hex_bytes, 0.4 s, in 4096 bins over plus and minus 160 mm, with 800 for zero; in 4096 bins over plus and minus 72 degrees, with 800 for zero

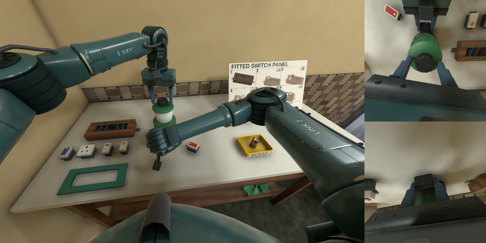R -75 430 362, -4 76 64, -100 1 -7, 40. L -81 269 434, 0 100 0, -99 0 13, 62. Base. Head -9 41. Camera 1251, 0 66 75, 100 0 0

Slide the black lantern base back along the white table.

800800800800800800B7581F82A5B9800800800676800800800800800
